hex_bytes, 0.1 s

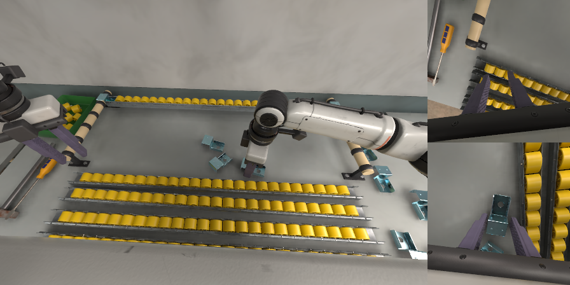R 119 503 263, 0 100 0, -31 0 -95, 51. L -383 387 236, 0 100 1, 89 0 45, 40. Base. Head 3 54. Camera 525, 0 81 58, 100 0 0

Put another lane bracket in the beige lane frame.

8008008008008008009AD800800800800800800B02800800800800800
